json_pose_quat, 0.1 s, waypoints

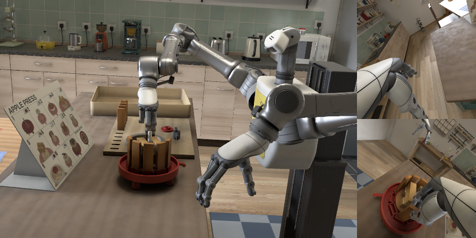R 522 34 160, 0 2 -100, 1 100 2, 10, tips 16 37 134, 25 63 136, 7 63 135, -11 47 60. L 343 575 211, 0 0 -100, -94 -34 0, 104, tips 9 10 133, 25 -112 135, 6 -113 135, -11 -113 131. Camera 507 1340 625, -6 -95 -31, -100 4 6
{"right": {"position": [0.522, 0.034, 0.160], "rotation": [0.002, 0.003, 1.000, 0.008], "gripper": 0.010, "thumb": [0.016, 0.037, 0.134], "index": [0.025, 0.063, 0.136], "middle": [0.007, 0.063, 0.135], "ring": [-0.011, 0.047, 0.060]}, "left": {"position": [0.343, 0.575, 0.211], "rotation": [0.000, -0.818, 0.575, 0.000], "gripper": 0.104, "thumb": [0.009, 0.010, 0.133], "index": [0.025, -0.112, 0.135], "middle": [0.006, -0.113, 0.135], "ring": [-0.011, -0.113, 0.131]}}

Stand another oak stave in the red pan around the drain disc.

{"right": {"position": [0.522, 0.033, 0.163], "rotation": [0.001, 0.010, 1.000, 0.012], "gripper": 0.014, "thumb": [0.016, 0.034, 0.134], "index": [0.025, 0.066, 0.136], "middle": [0.007, 0.065, 0.135], "ring": [-0.011, 0.046, 0.063]}, "left": {"position": [0.343, 0.576, 0.211]}}
